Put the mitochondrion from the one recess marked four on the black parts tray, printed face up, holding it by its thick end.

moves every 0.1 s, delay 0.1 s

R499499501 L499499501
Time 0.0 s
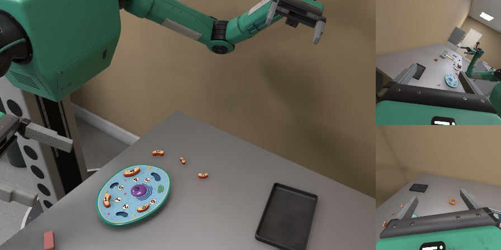C539 R450601342593534483485491402110e368668360 L562597455467515407408473528110e529649556

R499498501 L499498501
R499494501e500494500 L499494501e500494499
R499488501e500489500 L499488501e500488499
R499482501e500483501 L499482501e500483499
R499478501e501479499 L499478501e500479498
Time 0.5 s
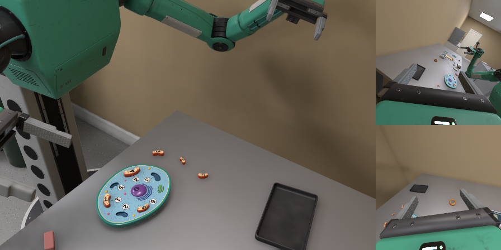C539 R451595342593534483485491401110e368664360 L562591455467515407408473528110e530645556

R499473501e501475496 L499473501e502476498
R499473501e501474495 L499473501e502476498
R499476501e500477498 L499476501e501478498
R499478501e500479500 L499478501e500479499
R499478501e500480500 L499478501e500479499
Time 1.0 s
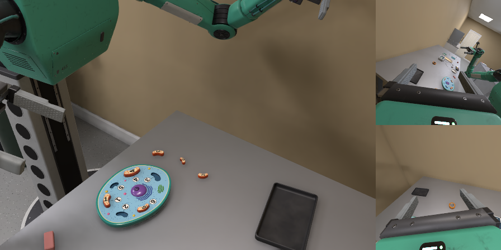C539 R450583342593534483485491401110e368651358 L562578455467515407408472528110e530633556

R499478501e500479499 L499478501e501479499
R499479501e500480500 L499479501e500480499
R499480501e501481501 L499480501e500480499
R499479501e501480501 L499479501e500480499
R499478501e500479500 L499478501e500479499
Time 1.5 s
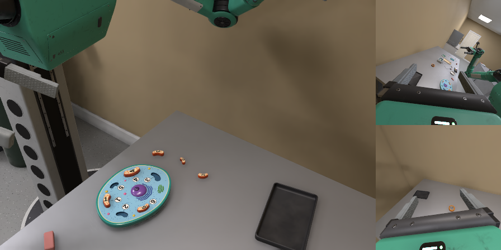C539 R450573342593534483485491401110e368640358 L562569455467515407408473528110e530622556

R499478501e500478500 L499478501e500479498
R499478501e500479500 L499478501e500479499
R499479501e501479501 L499479501e500479499
R499477501e501478500 L499477501e501478499
R499478501e500479500 L499478501e500478499
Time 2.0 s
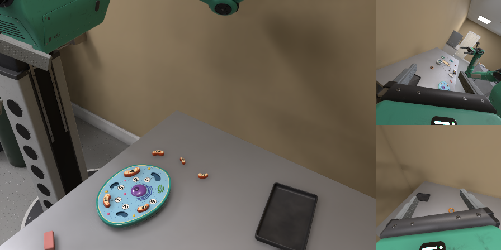C539 R450560342593534483485491401110e368629358 L562556455467515407408473528110e530610556

R499478501e500479500 L499478501e500479499
R499479501e500480500 L499479501e500480499
R499481501e500482502 L499481501e499481499
R499487501e500487506 L499487501e498485500
R499493501e500493504 L499493502
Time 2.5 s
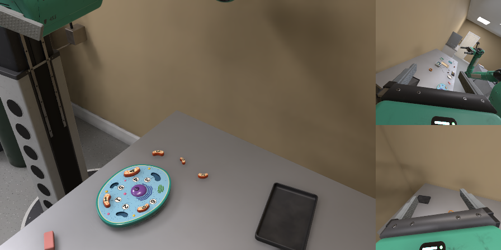C539 R450552342593534483485491401110e368619360 L562547455467515407408473528110e530600556

hold
hold
R500498501
hold
L499498501
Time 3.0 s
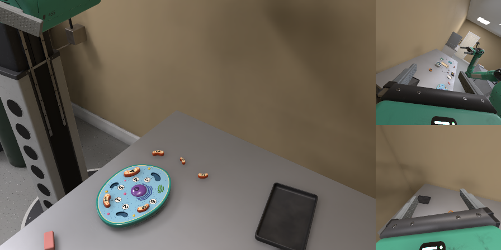C539 R451551342593534483485491401110e368618360 L562547455467515407408473528110e529599556

R502502504500500501460
R509510507500499502460
R517521511501498504460
R522531516501498505473
R522539522501498506500
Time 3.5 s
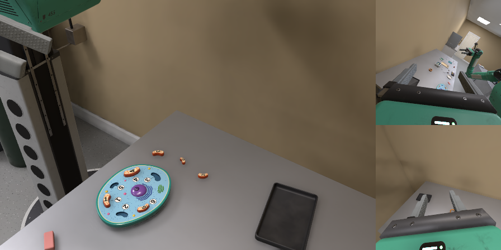C539 R457560346591539485488492401049e368621363 L562547455467515407408473528110e530599556

R520545526501498507500
R516547527501497508500e496518523
R512547527501497508500
R510549528501497508500
R508549528501497507500
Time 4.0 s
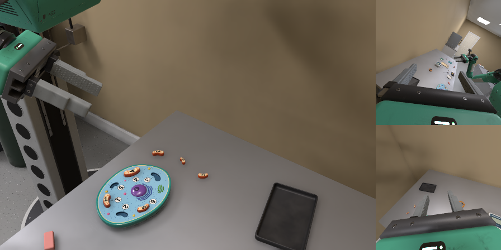C539 R466585360585551490493492401049e364630375 L562547455467515407408473528110e529599556

R506549529502497507500
R504549530502497508500
R502549530501497508500e488512529
R500549530501497508500
R499549531501498507500
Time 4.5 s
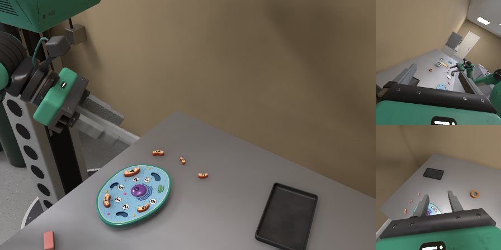C539 R469614377577564496500494400049e356636391 L562547455467515407408473528110e529599556

R498549531501497507500
R496548531502497508500
R494548532502497508500
R493546532501497507500
R491545532501497507500e487502527
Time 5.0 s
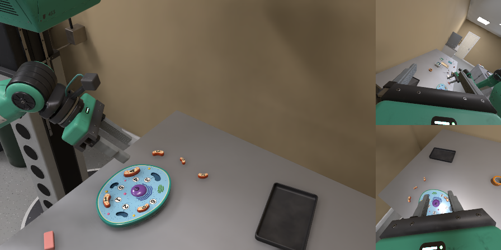C539 R467640393568573502506497400049e347638405 L562547455467515407408473528110e529599556

R489540531502498507500
R488535529501498506500
R489527524501498505500
R490519519501499504500
R493511512501499503500
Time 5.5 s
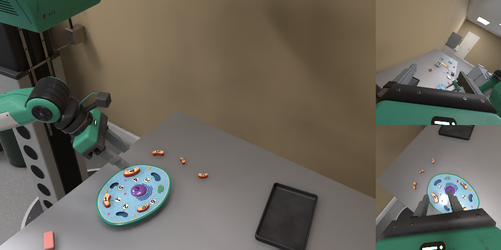C539 R462654406561579505508500400049e341638416 L562547456467515407408473528110e530599556

hold
R498501501500500500500
hold
R499499500
hold
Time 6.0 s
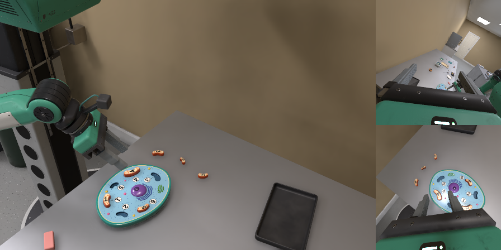C539 R461655407560580505509500400049e340637417 L562547455467515407408473528110e530599556

hold
R499499500
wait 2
R500504500500500500481
R502509501
R502514501500499500500
R502516501
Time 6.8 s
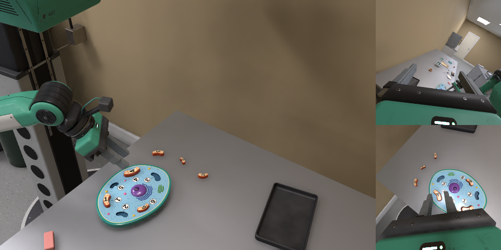C539 R462659407560580506509500400030e341638417 L562547456467515407408473528110e530599556

R501516501
R500515501 L498499500
R499512500
R499510500
R499507500
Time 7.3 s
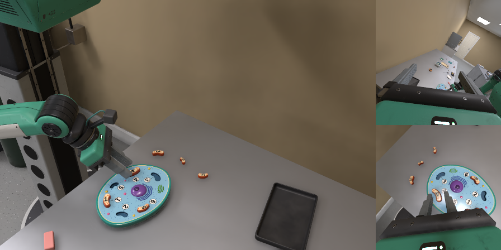C539 R463667407560580506509500400030e340637418 L562547455467515407408473528110e529599556

R499504500
hold
hold
R499499501500500500470
hold
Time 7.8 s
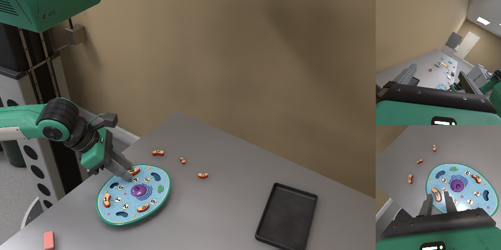C539 R463668408560580506509500400018e340637419 L562547455467515407408473528110e529599556

hold
hold
hold
R499497500
R499493500
R499487500
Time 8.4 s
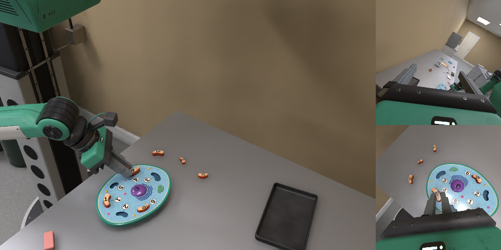C539 R463666408560580506509500400014e340637419 L562547455467515407408473528110e529599556

R499483500
R499482500
R499484500
R499490500
hold
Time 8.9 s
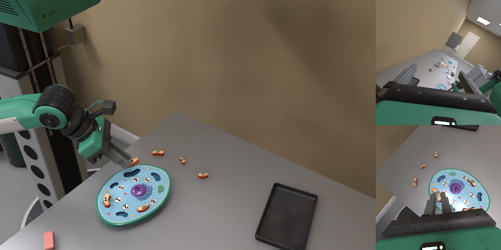C539 R463659408560580506509500400014e341638417 L562547455467515407408473528110e529599556

hold
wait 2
R507497497500501500500
R516495493500502500500
R526494490500504500500e534514500
R534493488500505500500e544516501
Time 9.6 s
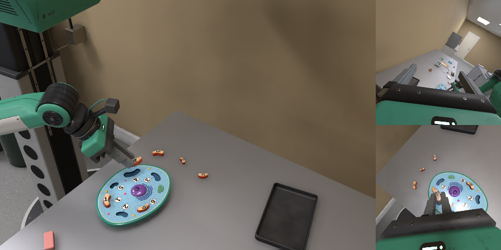C539 R469657405560580504506500400014e349641416 L562547455467515407408473528110e529599556

R542492485499506500500
R547492483499507500500
R549493481500508500500e553505474
R549494480500508500500e547496452
R548496479499508499500e545490446
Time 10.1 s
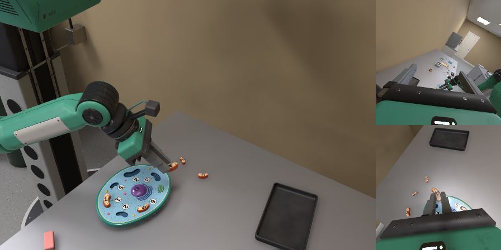C539 R492654397560580497495500400014e377645406 L562547456467515407408472528110e529599556

R548498479500507499500e545487452
R549499480500507499500e546484460
R548500481500507500500e547482467
R548502481500508500500e546481473
R549504480500508499500e546480478
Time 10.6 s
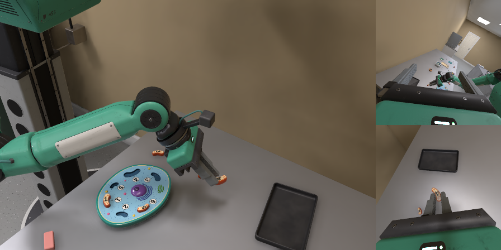C539 R519654387559580489482500402014e401637386 L562547455467515407408473528110e529599556

R548507480500507499500e545480483
R546510480500507499500e544480488
R542514482500506499500e540482495
R536517486500504500500e535485500
R526520490e526487499
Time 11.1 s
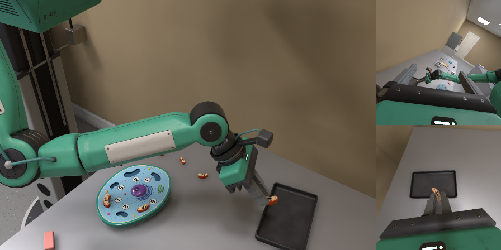C539 R547661377557580481469500405014e422627381 L562547455467515407408473528110e529599556

R517521493e518487496
R508519495500500499500e510490495
R502514497e506494496
R500510499e504496496
R499506499e504495496
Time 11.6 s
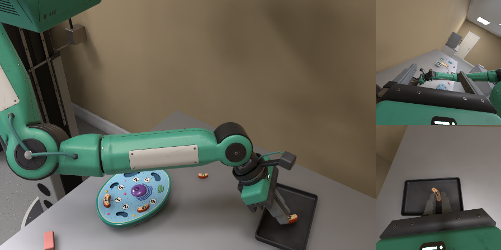C539 R552670375557580481469500405014e428623378 L562547456467515407408473528110e529599556

Re503496497
hold
R499499501
hold
hold
hold
